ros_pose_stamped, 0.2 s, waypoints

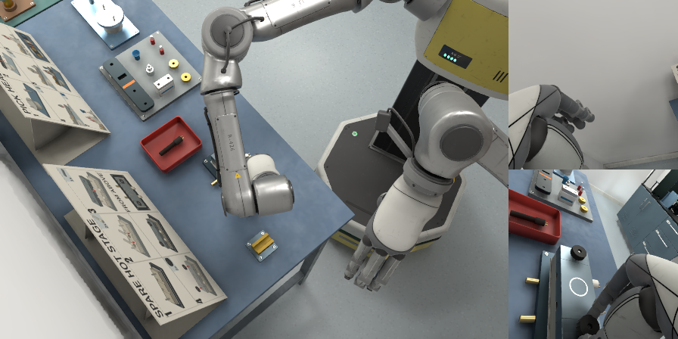R 527 -328 76, 0 0 -100, -79 -62 0, 10, tips 15 32 134, 16 68 135, 7 48 67, -11 46 60. L 673 -54 492, 0 0 -100, -100 0 0, 104, tips 9 10 133, 25 -112 135, 7 -113 135, -11 -113 131. Camera 968 -124 1280, -36 -17 -92, -48 88 3
right_pose: {position: {x: 0.5272, y: -0.3284, z: 0.0762}, orientation: {x: -0.899, y: 0.437, z: 0.001, w: 0.000}}
right_gripper: {position: 0.0100}
right_thumb: {thumb_x: 0.0155, thumb_y: 0.0318, thumb_z: 0.1342}
right_index: {index_x: 0.0163, index_y: 0.0677, index_z: 0.1352}
right_middle: {middle_x: 0.0072, middle_y: 0.0484, middle_z: 0.0673}
right_ring: {ring_x: -0.0112, ring_y: 0.0462, ring_z: 0.0600}
left_pose: {position: {x: 0.6729, y: -0.0544, z: 0.4922}, orientation: {x: -0.707, y: 0.707, z: 0.002, w: 0.000}}
left_gripper: {position: 0.1037}
left_thumb: {thumb_x: 0.0088, thumb_y: 0.0099, thumb_z: 0.1331}
left_index: {index_x: 0.0249, index_y: -0.1125, index_z: 0.1348}
left_middle: {middle_x: 0.0065, middle_y: -0.1125, middle_z: 0.1353}
left_ring: {ring_x: -0.0114, ring_y: -0.1133, ring_z: 0.1313}

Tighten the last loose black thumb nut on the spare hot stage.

right_pose: {position: {x: 0.5281, y: -0.3272, z: 0.0771}, orientation: {x: -0.898, y: 0.440, z: 0.001, w: 0.002}}
right_gripper: {position: 0.0000}
right_thumb: {thumb_x: 0.0185, thumb_y: 0.0399, thumb_z: 0.1322}
right_index: {index_x: 0.0173, index_y: 0.0608, index_z: 0.1333}
right_ring: {ring_x: -0.0112, ring_y: 0.0462, ring_z: 0.0599}
left_pose: {position: {x: 0.6729, y: -0.0543, z: 0.4922}, orientation: {x: -0.707, y: 0.707, z: 0.001, w: 0.000}}
